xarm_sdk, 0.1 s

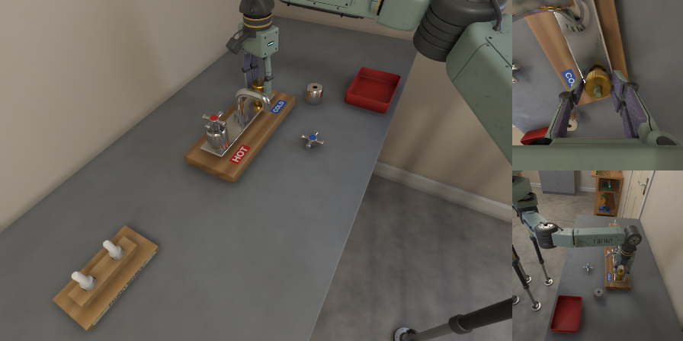R 825 -216 844, 0 0 -100, 98 -20 0, 46. Base. Camera 445 286 1243, 40 -50 -77, -80 -60 -3
arm.set_servo_cartesian([824.9, -216.4, 843.7, -179.9, 0.2, 78.4])
arm.set_gripper_position(326)
base.move(0.0, 0.0, 0.0)

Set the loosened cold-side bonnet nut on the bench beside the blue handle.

arm.set_servo_cartesian([824.9, -216.4, 843.7, -180.2, -0.2, 48.4])
